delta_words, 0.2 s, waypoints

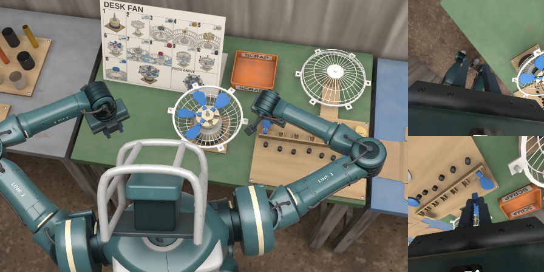R 164 1441 745, 17 95 26, -84 0 54, 11. L -313 1346 662, -1 100 1, 88 0 47, 29. Base. Camera 1574, -3 90 43, 100 4 0

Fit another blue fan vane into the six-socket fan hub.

R left 52 up 26 away 6 cw 23 close 11 L right 0 tipaway 0 B500500500
